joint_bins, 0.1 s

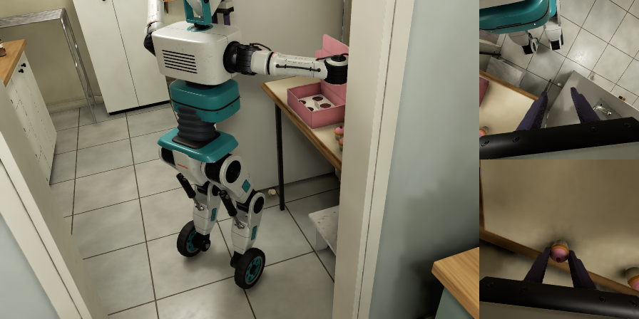R joints 71 76 -69 50 83 -69 -7, 472 -741 901, 30 -18 -94, 36 93 -7, 43. L joints 130 37 -96 111 126 -96 74, 348 132 1120, 0 0 -100, 0 100 0, 55. Torso joints 346. Base. Camera -1061 -1085 1679, 63 54 -56, 60 -80 -9

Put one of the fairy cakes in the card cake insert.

131 135 130 139 126 122 133 84 128 128 128 129 128 128 128 110 128 128 128 128
